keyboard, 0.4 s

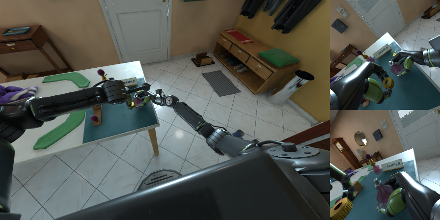R -172 526 439, -88 40 -25, -31 -7 95, 45, tips 15 15 124, 20 75 125, 4 77 125, -12 76 122, -28 71 109. L -178 452 356, 0 100 0, 35 0 -94, 25, tips 16 -27 124, 24 -69 125, 6 -65 124, -9 -41 56, -21 -40 51. Base. Camera 569, 0 81 58, 100 0 0

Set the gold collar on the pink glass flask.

R> x15 L> d8 r19 w64 q16 x16 thumb 2 -16 -5 index -1 7 -2 middle -1 8 -3 ring -1 -2 2 little 0 -1 2
